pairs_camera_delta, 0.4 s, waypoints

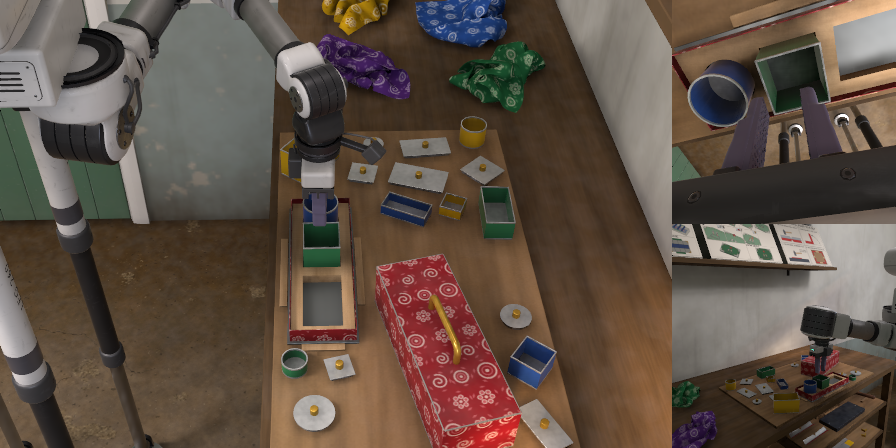R -25 -21 1353, 0 72 69, -2 69 -72, 28. Base. Camera 1037, 0 -72 -69

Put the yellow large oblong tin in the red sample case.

position x=-10 y=-76 z=+63 rotation rx=-0.1 ry=+11.2 rz=+11.0 grip=+40 | base forward=+0 left=+0 turn_left=+0.0
